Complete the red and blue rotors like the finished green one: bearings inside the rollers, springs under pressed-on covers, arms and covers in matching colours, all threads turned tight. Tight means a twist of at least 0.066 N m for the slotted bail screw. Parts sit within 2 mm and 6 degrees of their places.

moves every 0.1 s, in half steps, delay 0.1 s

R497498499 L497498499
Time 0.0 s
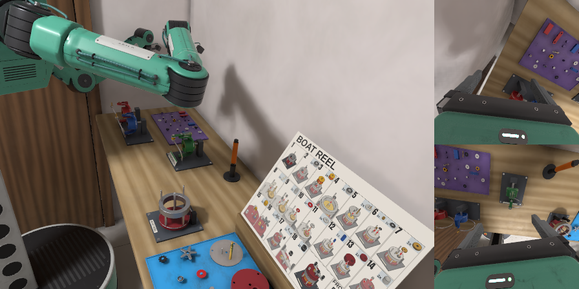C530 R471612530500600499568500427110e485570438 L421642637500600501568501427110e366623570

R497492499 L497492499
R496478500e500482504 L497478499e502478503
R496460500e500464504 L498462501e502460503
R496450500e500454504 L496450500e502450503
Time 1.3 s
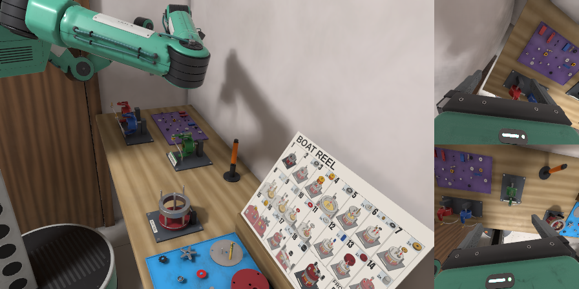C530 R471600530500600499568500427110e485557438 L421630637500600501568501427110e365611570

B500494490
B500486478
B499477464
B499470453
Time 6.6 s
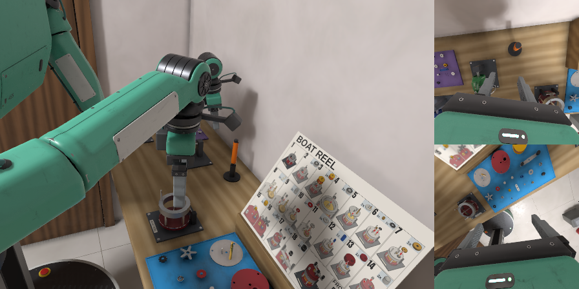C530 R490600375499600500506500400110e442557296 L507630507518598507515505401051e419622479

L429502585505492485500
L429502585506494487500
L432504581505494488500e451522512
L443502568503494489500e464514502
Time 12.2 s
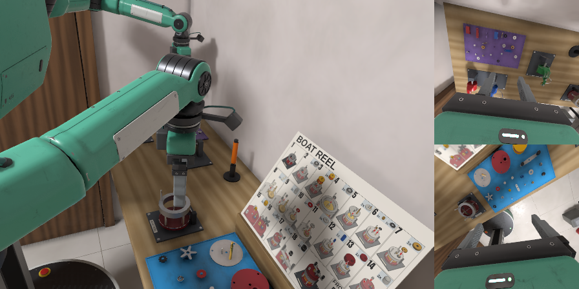C530 R490600376499600500506500400110e442557296 L470614580500600500541500409051e379543594

hold
hold
R497500499 L498500497
R497508499e502510503 L498508497e504510500
R497522499e501524502 L496520498e504524500
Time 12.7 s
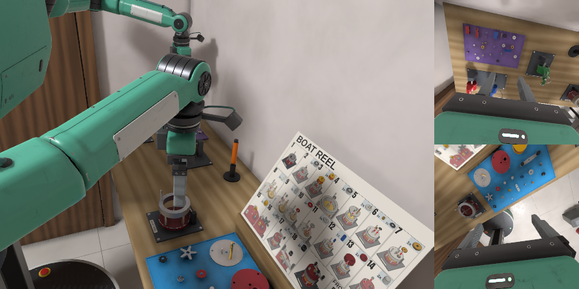C530 R490600376499600500506500400110e442557296 L470614580500600500541500409051e379543594

R498536497e501536502 L497534499e504536500
R498546497e501544502 L497544499e506544499
R499548498e501544502 L499546498e506544499
R497544499e501542502 L499544498e506544499
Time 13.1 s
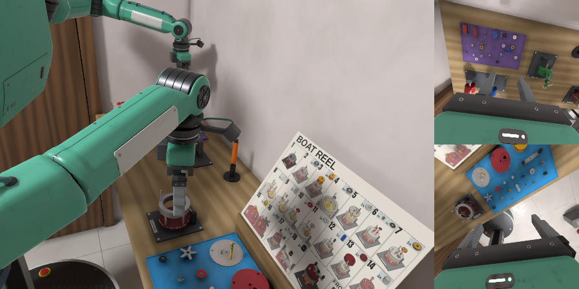C530 R490607376499600499506500400110e442564296 L470621580500600500541500409051e379549594

R497538499e503538501 L499536498e504540500
R497536499e503540501 L496536498e504544500
R498542497e501546502 L496540498e504548500
R498540497e501544502 L496540498e504546500
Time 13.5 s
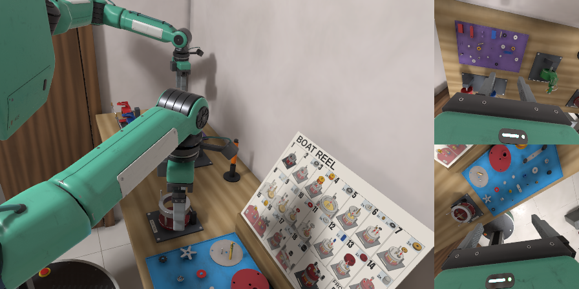C530 R490616376499600500506500400110e442572296 L470630580500600500541500409051e379557594

R499540498e501542502 L499538498e504544500
R497536499e504538502 L499534498e504540500
R497540499e504542502 L497540499e504544500
R497542499e501546502 L499540498e504548500
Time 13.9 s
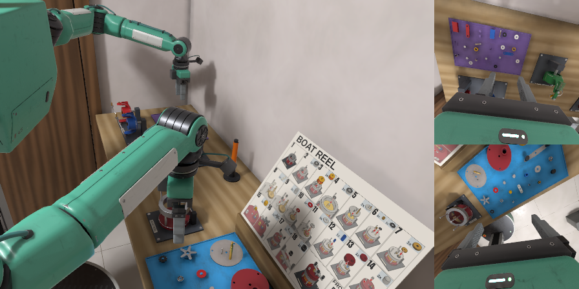C530 R490625376499600500506500400110e442581296 L470639579500600500540500409051e379566594

R499540498e501542502 L497538499e504544500
R499536498e501538502 L499534498e504540500
R498534497e503536501 L499532498e504538500
R496532498e503540501 L496532498e504542500
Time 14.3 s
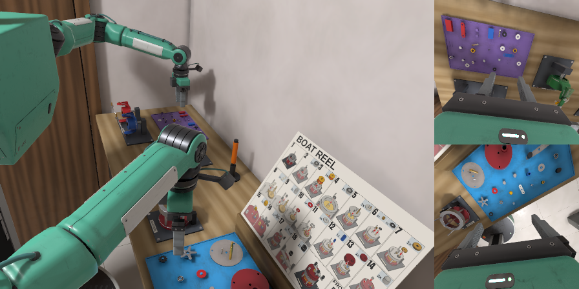C530 R490633376499600500506500400110e442589296 L470647580500600500541500409051e379575594

R497524499e504536502 L499522498e502538499
R499512498e504522502 L497512499e503524498
R499502498 L497502499
hold
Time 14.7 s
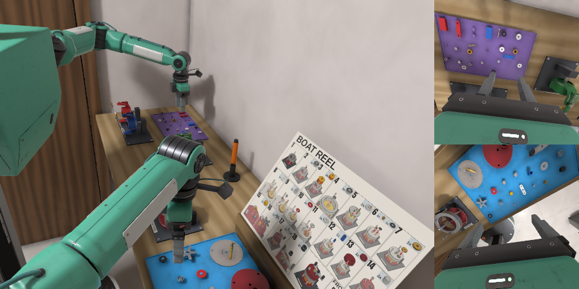C530 R490638376499600500506500400110e442596296 L470653580500600500541500409051e379581594

hold
hold
L502516503500500500473
L509534511
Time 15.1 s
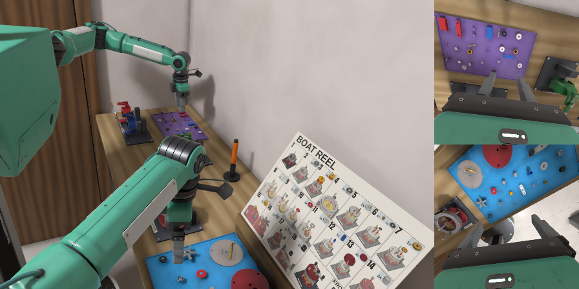C530 R490638376499600500506500400110e442596296 L470652580500600500541500409051e379581594

L517556520
L522572526
L523582531503500501500
L523578531
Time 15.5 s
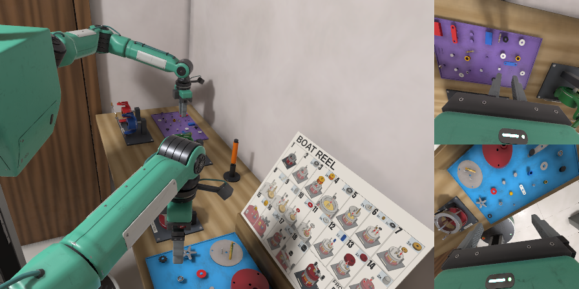C530 R490638376499600500506500400110e442596296 L473664584500600499540500409024e384585594

L517564525
L512544516
L504520507
L500504500
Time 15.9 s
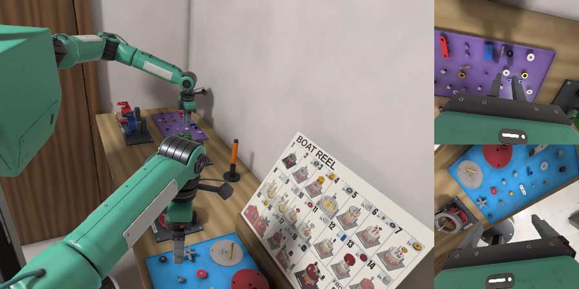C530 R490638376499600499506500400110e442596296 L477678589499600500541501409024e390591592

L499498498500500500500
hold
hold
L499506498
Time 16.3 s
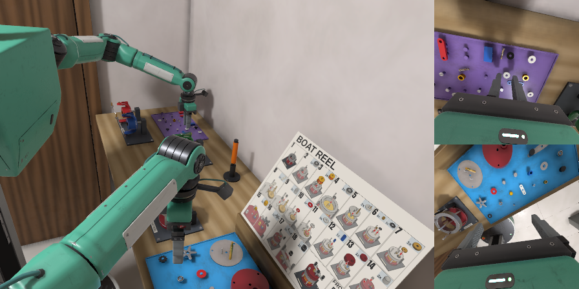C530 R490638376499600500506500400110e442596296 L478679589499600500540501409024e390592592

L499514498
L497516499
L497512499
hold
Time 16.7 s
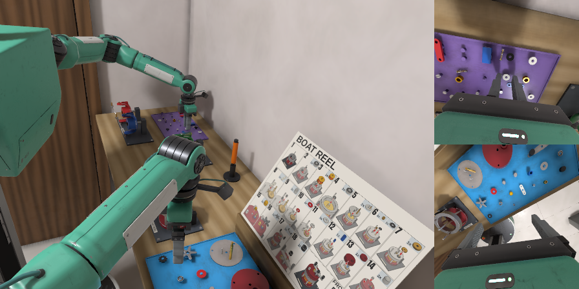C530 R490638376499600500506500400110e442596296 L478681589499600500540501409024e391593591

L499500498
L499498498500500500477
hold
hold
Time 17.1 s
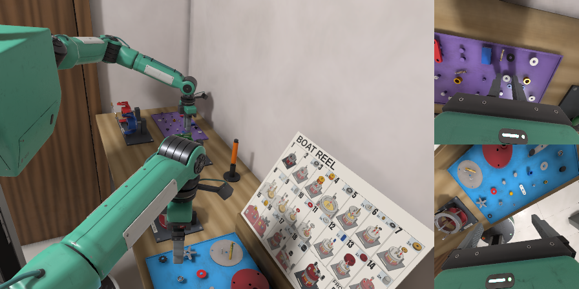C530 R490638376499600500506500400110e442596296 L478682589499600500540501409023e391593591

hold
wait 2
L497482499
L497470499
L488462500
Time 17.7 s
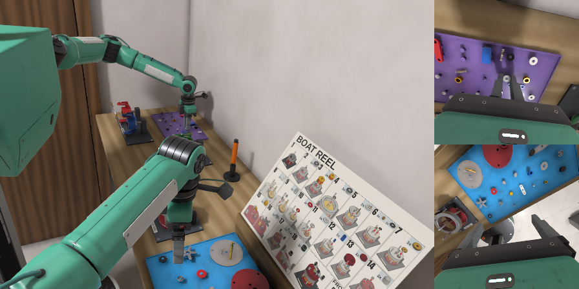C530 R490639376499600499506500400110e442596296 L478680589499600500540501409016e391593591

L476464498
L451462499
L427458501
L404450503
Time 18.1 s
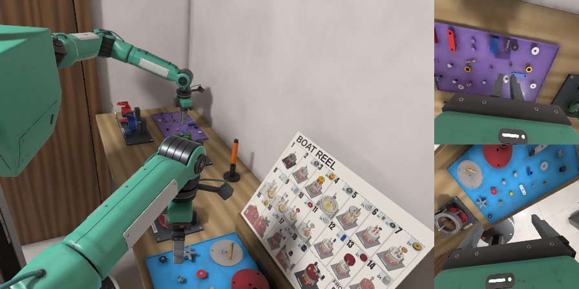C530 R490639376499600500506500400110e442596296 L471673590499600500540501409016e385588593

L394444504
L386442504
L388442503500500500500
L388442503e400428484
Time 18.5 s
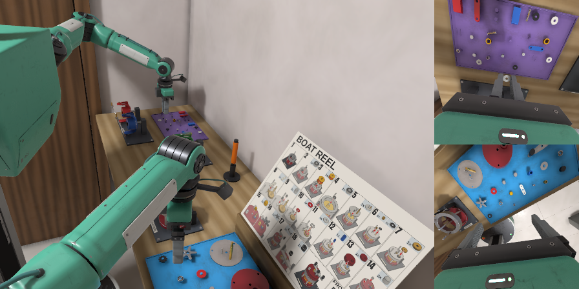C530 R490638376499600500506500400110e442596296 L449662591499600501541501409016e366573595

L388444503e403430476
L385444502e402428467
L384448503498498501500e404428459
L384464503495498499500e405438451
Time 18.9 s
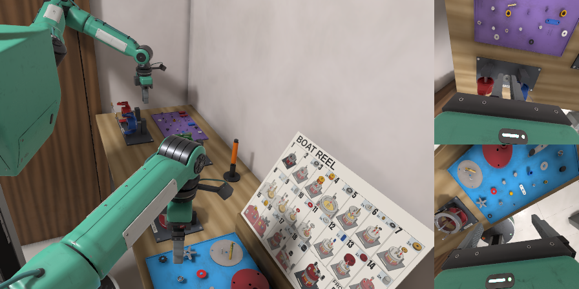C530 R490638376499600500506500400110e442596296 L426651592500600501541501409016e344557590

L380484501488500495500e410446446
L382502500482500492500e412462445
L392512498476500491500e423486452
L417516497478500490500e441496463
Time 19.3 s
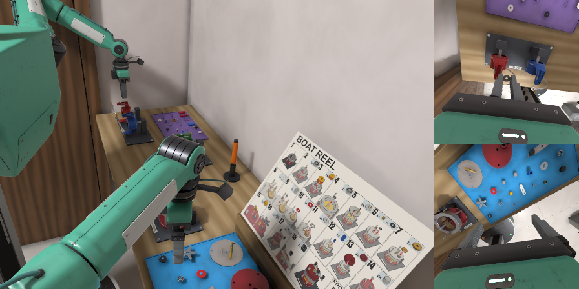C530 R490638376499600500506500400110e442596296 L402648592504599491541490409016e324546578

L443514498484500493500e464502477
L471508498492500498500
hold
L497500499
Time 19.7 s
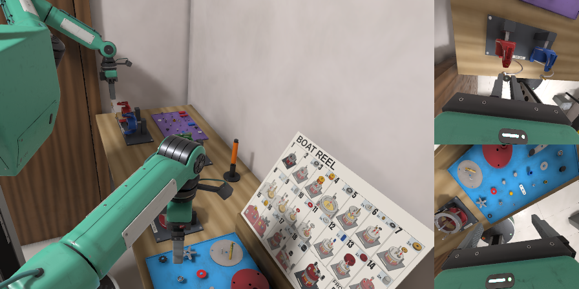C530 R490638376499600500506500400110e442596296 L392651592508598480540479411016e315546573

hold
L496500498
L491510496
L485522495
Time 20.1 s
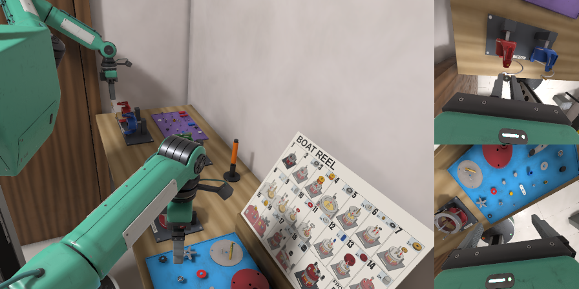C530 R490639376499600500506500400110e442596296 L391652591508598481541479411016e315546573

L488520495
L494512497
L498504497
L500500496
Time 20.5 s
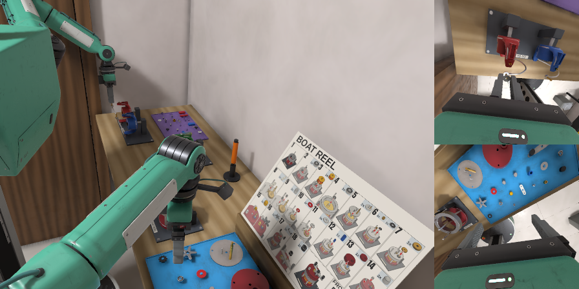C530 R490638376499600500506500400110e442596296 L390655591508598481541479411016e316546573

L501500495500502500500
L501500495503502501500
L500500496512500505500
L496500498519500509500
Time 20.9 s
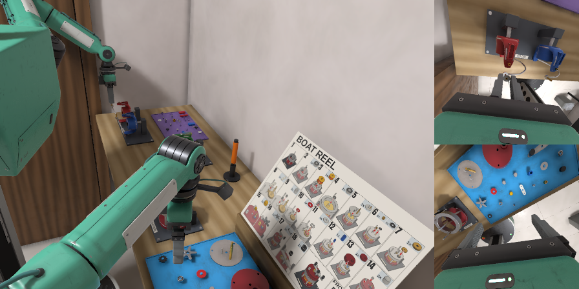C530 R490639376499600499506500400110e442596296 L390656591507598482540481410016e316546574

L497500499525500511500
L496500500523500512500
L497498499516500507500
L497498499
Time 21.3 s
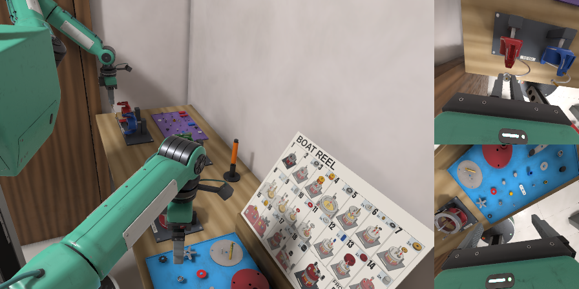C530 R490639376499600500506500400110e442596296 L390656591500600499541499409016e320541574

hold
hold
hold
L497502499
L497506499
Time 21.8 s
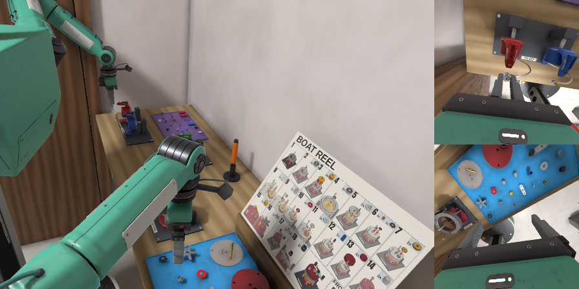C530 R490639376499600500506500400110e442596296 L390656591499600500541500409016e321540575

L497508499
L497508499
L497508499
L497508499
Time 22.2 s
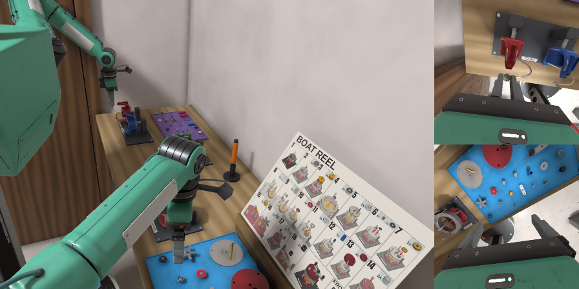C530 R490639376499600500506500400110e442596296 L390658591499600500541500409016e322541575

L497508499
L497508499
hold
hold
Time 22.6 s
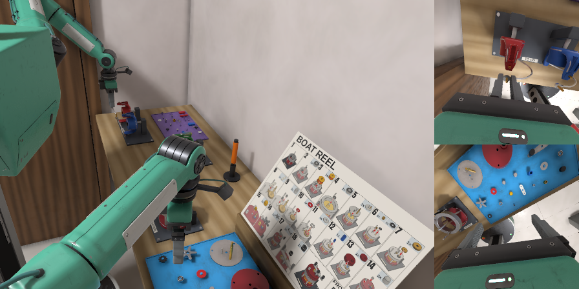C530 R490639376499600500506500400110e442596296 L390659591499600500541500409016e323542576

L497498499
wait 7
L499498498500500500510
L499498498500500500507
hold
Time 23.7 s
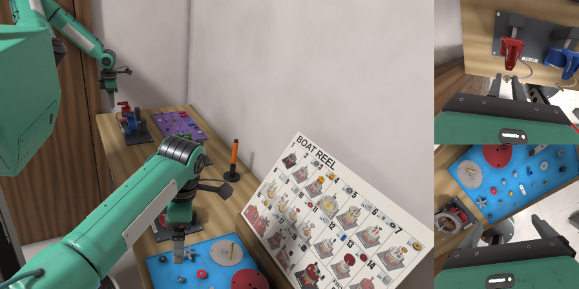C530 R490638376499600500506500400110e442596296 L390659591499600499541500409026e323542576

hold
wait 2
L497484499
L498468501502500499492
L505458501
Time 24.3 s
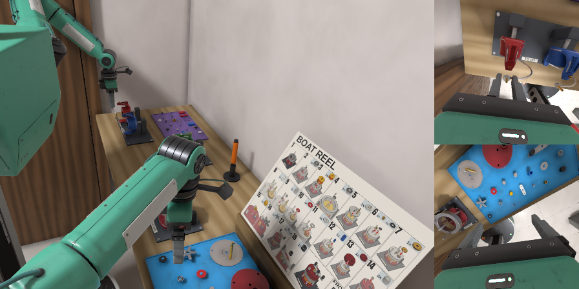C530 R490639376499600499506500400110e442596296 L390658591499600499541500409023e322541576

L520458502500500500500
L555468512
L589480522
L612496529e567552556
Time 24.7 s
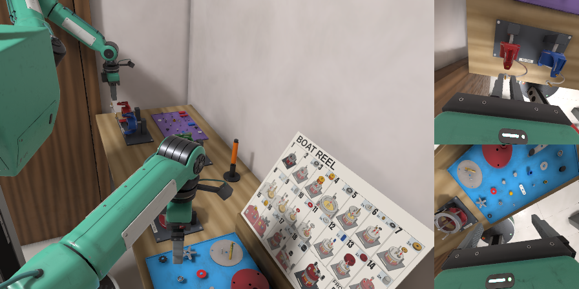C530 R490638375499600500506500400110e442596296 L395650592499600500541500409015e323540575

L615510530e580564558
L611534528e588572555
L606556526
L597572524
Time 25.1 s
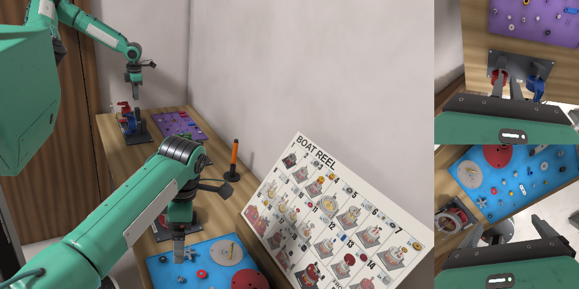C530 R490638376499600499506500400110e442596296 L419653598499600499541500409015e339553587

L595578523
L592580523
L585576522
L566558517
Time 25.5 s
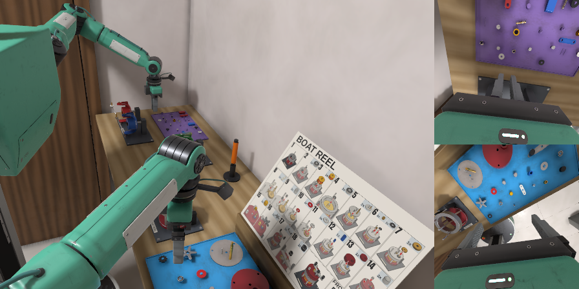C530 R490639376499600499506500400110e442596296 L439669604499600499541500409015e359568594

L544538512
L519518505
L505504501
hold
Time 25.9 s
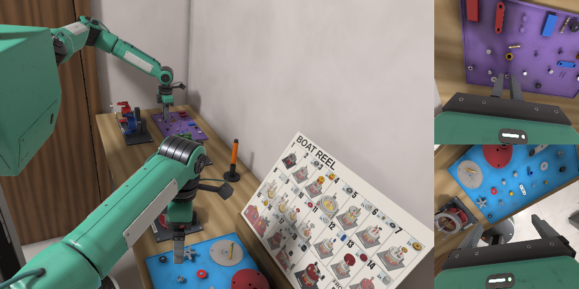C530 R490639376499600499506500400110e442596296 L450679606499600500541500409015e370578595

hold
hold
hold
L497498499
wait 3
L499504498
L498510497
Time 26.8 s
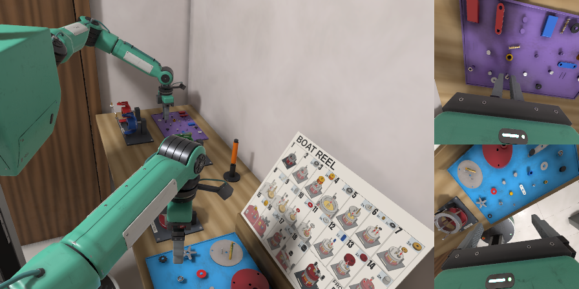C530 R490638376499600499506500400110e442596296 L450679607499600500541500409015e370578595

L498512497
L497510499
hold
hold
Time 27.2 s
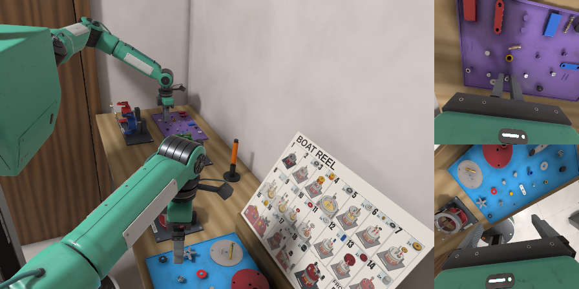C530 R490638376499600499506500400110e442596296 L450681607499600500541500409015e371579595

hold
L498496497500500500485
hold
L499498498
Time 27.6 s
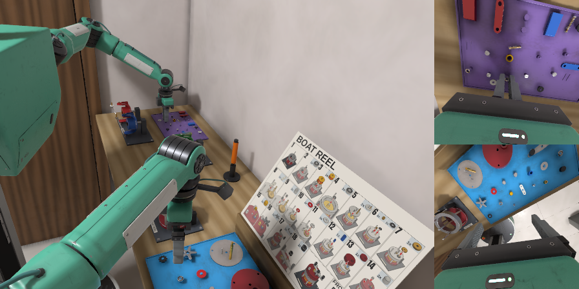C530 R490638376499600499506500400110e442596296 L450682606499600500541500409009e371579595

hold
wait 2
L499482498
L496468498
L485456495
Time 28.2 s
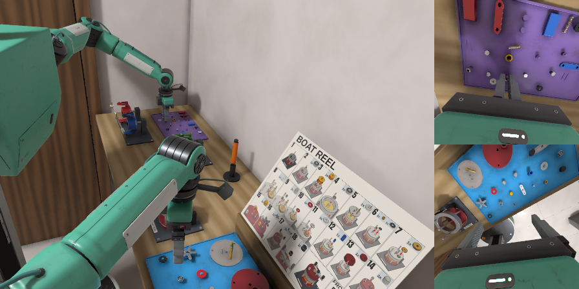C530 R490639376499600499506499400110e442596296 L450680607499600500541500409008e371578595

L469454490
L445440486
L422428481
L406418478e408430482
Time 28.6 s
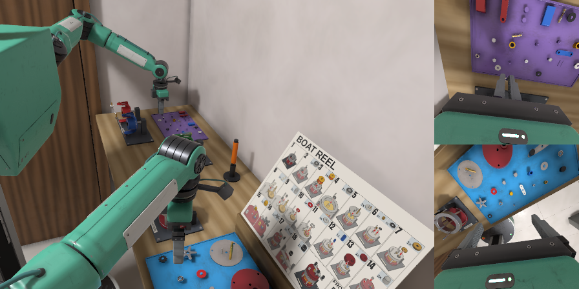C530 R490639376499600499506499400110e442596296 L442669605499600500541501409008e363571595

L400418475
L394422474
L389432472
L382452469491500496500
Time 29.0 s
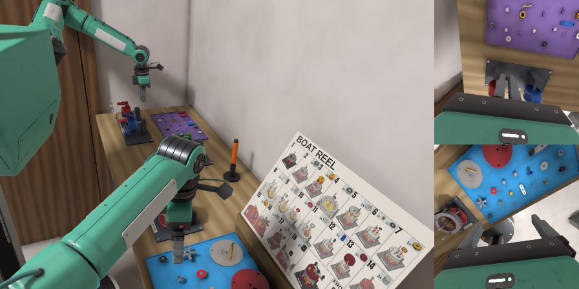C530 R490638376499600500506500400110e442596296 L421653600500600500541500409008e343556589

L379474467482500492500e397450439
L383496466476500491500e408472442
L396512468475500489500e422490450
L427524478482500492500
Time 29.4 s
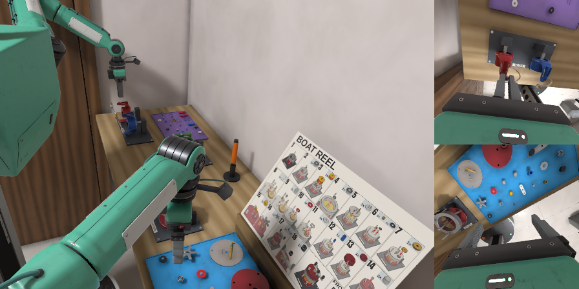C530 R490638376499600500506500400110e442596296 L397649593505599488541487410008e322544577

L461524488491500496500
L484516496496500500500
L495504499
hold
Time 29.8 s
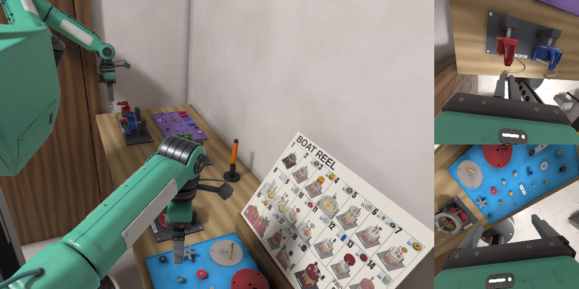C530 R490639376499600500506500400110e442596296 L390653591508598481540479411008e316545573

hold
L496502498
L496508498
L499506498
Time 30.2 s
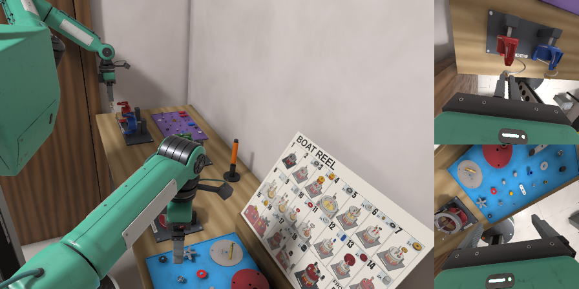C530 R490638376499600500506500400110e442596296 L389654591508598481540479411008e316545573

L500502496
hold
L499500494502500499500
L500500496511500503500
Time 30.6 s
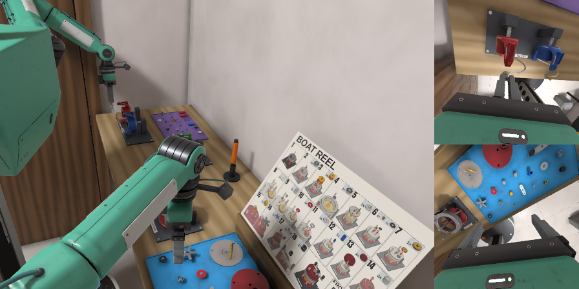C530 R490639376499600499506500400110e442596296 L390655591508598481540479411008e316545573

L498500497519500509500
L497498499526500513500
L497498499523500512500
L497498499516500507500
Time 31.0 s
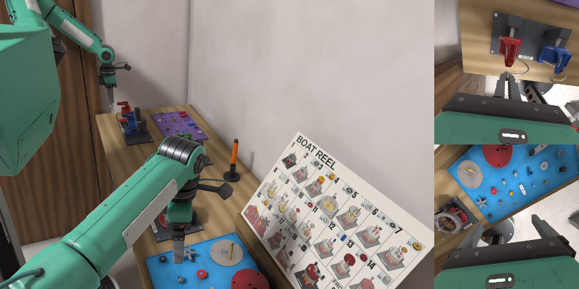C530 R490639376499600499506500400110e442596296 L390655591502600495541495409008e319541574

hold
hold
hold
L497500499
L497504499
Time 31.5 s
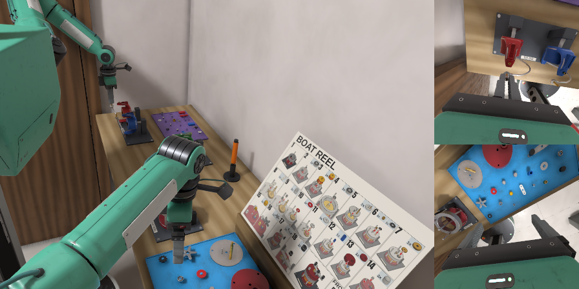C530 R490638376499600500506500400110e442596296 L390655591500600499541500409008e321539574

L497508499
L497510499
L497510499
L497508499
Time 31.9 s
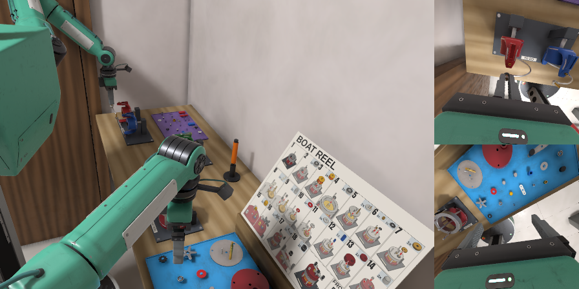C530 R490639376499600500506500400110e442596296 L390657591500600500541500409008e322540575

L497506499500500500510
L497502499500500500507
hold
hold
